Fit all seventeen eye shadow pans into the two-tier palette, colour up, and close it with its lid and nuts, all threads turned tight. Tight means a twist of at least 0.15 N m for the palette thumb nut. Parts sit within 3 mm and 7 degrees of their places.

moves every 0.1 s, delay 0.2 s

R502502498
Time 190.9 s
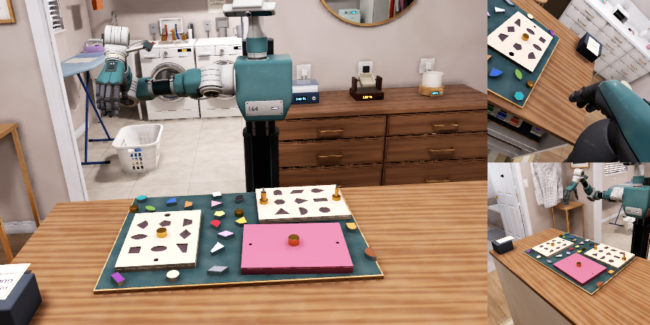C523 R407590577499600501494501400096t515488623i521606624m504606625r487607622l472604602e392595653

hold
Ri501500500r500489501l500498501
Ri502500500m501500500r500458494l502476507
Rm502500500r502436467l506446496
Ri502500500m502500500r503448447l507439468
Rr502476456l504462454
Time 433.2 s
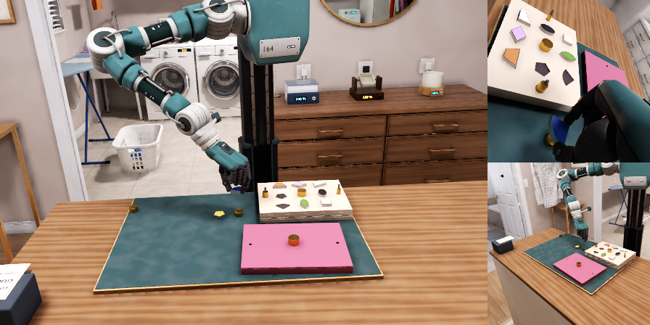C523 R494633518500600501591501459014t515527624i516566625m507545563r490542556l478541551e410546559

R545501485499518500500
R543503486499517500500
R532509490500513500500
R518515495500507500500
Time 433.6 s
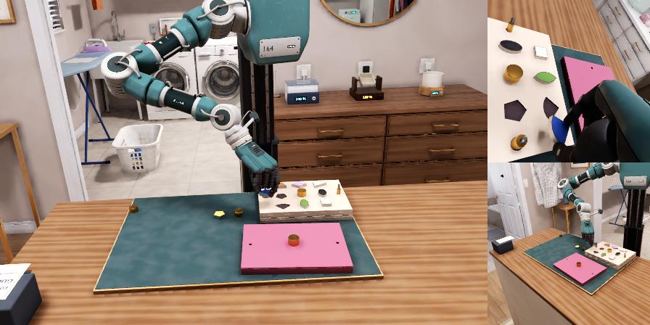C523 R514634511500600501578501437014t515527624i516566625m507545563r490542556l478541551e420563551

R506515499
hold
hold
hold
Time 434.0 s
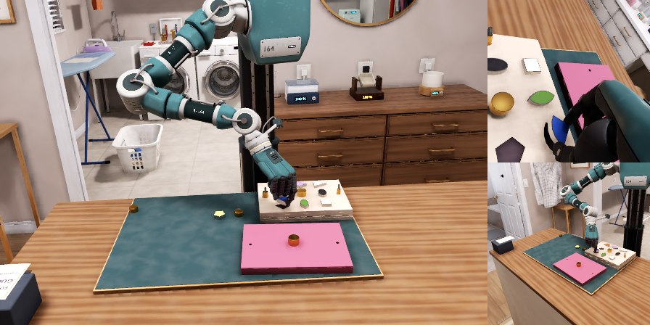C523 R523638508500600501570501428014t515527624i516566625m507545563r490542556l478541551e429572548

hold
hold
R499504501500501500500
R498506501500503500500
R498506501
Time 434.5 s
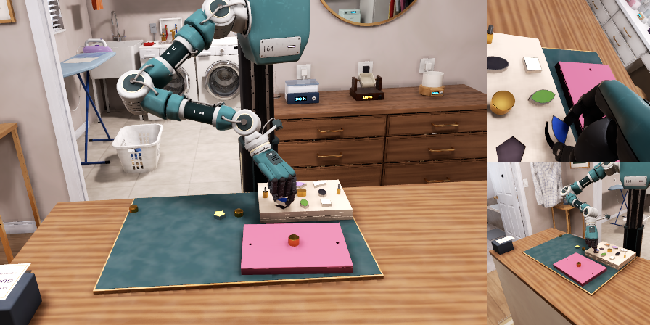C523 R523638509500600500570500428014t515527624i516566625m507545563r490542556l478541551e429572549

R500504501
R501503501
R502502501
R501502502
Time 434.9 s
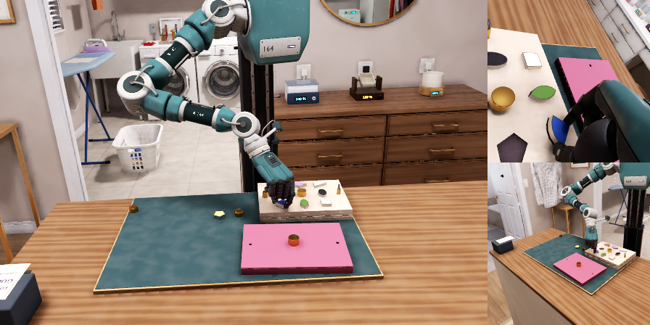C523 R522640509500600500568500427014t515527624i516566625m507545563r490542556l478541551e428573549

hold
R500501501
R499501500t502509498r499501499l500501500
R500501499
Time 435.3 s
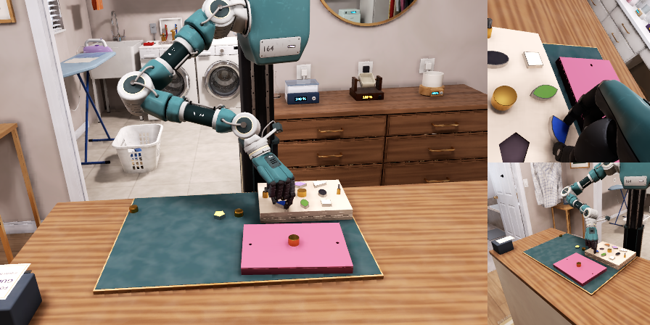C523 R522641509500600500568500427014t515527624i516566625m507545563r490542556l478541551e428574550

R501501499
hold
R501502501
hold
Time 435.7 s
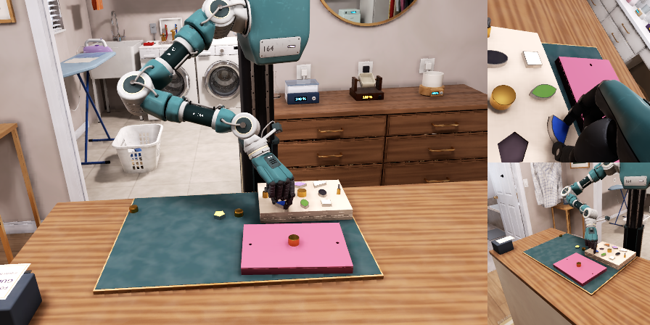C523 R522641509500600500568500427014t516527624i516566625m507545563r489543556l478542551e428573550

hold
R501501501t501506499i500494499
Rt500502500i500498500
Rt500499500i500501500
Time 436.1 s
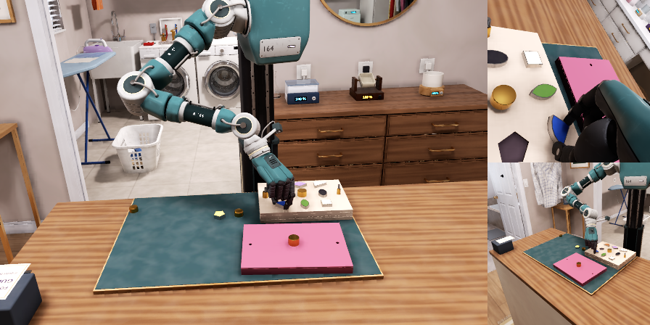C523 R522641509500600500568500427014t516527624i516566625m507545563r489543556l478542551e428574550

Rt500499500
Rt500498500i500502500
Rt500497500i500502500
Rt500494500i500506500m500500502r500499501l500499501
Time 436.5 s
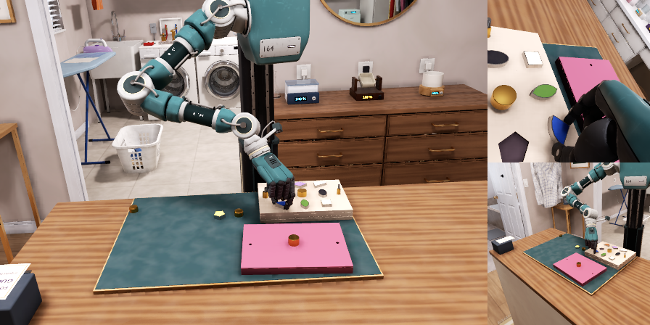C523 R522641509500600500568500427016t516526625i515568626m507545563r489543556l478542551e428574550

Rt499487500i500512500m500499506r500499502l500500503
Rt499484499i500512500r500498506l500499504
Rt499485499m500500506r500499504l501498506
Rt500494500m500500506r501497504
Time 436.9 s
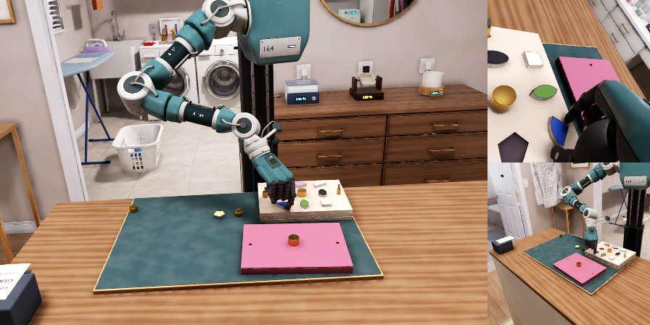C523 R522641509500600500568500427024t516520625i515574626m507544565r490542557l478542552e428574550

Rt500501500r501498503l501500502
Rt500504501i500501500r500499503l501500502
Rt500504500r500500502
R501500501m499500501
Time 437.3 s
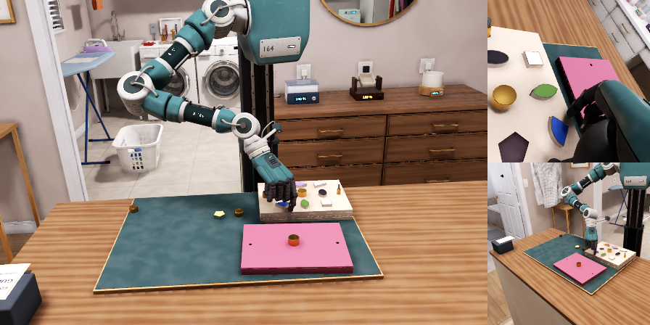C523 R522641509500600500568500427040t515508624i515582626m507544573r490539563l478540558e428574550

R501496501r500501502l500499501
R501492501t500503500i500496500r500501501l500499500
R501490500t500500501i500499500r500501501
R501490500t500499500
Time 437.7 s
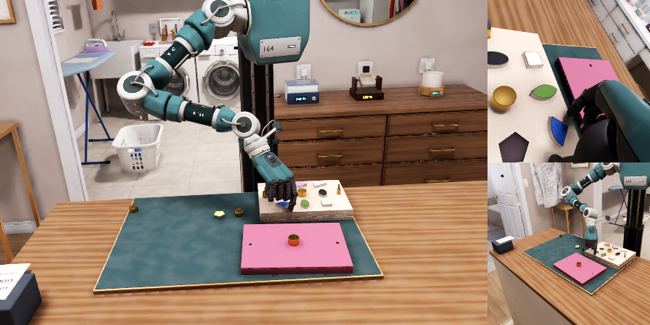C523 R522640509500600500568500427036t515512624i515582626m506544574r490539565l479539559e428573550

R500489501t500499500
R500490501i500501500
R501494501
hold
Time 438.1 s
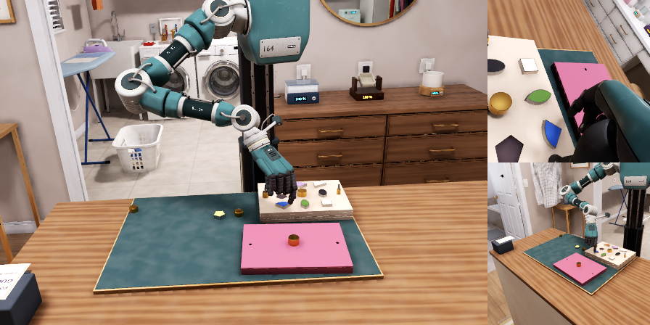C523 R522635509500600500568500427036t515512624i515581626m506544574r490540566l479539559e427572549

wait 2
Rt500499500i500502500m500500501
Rt500494501i502507501m500501510
Rt500487501i504513501m499513534
Rt500480499i505519499m499543547
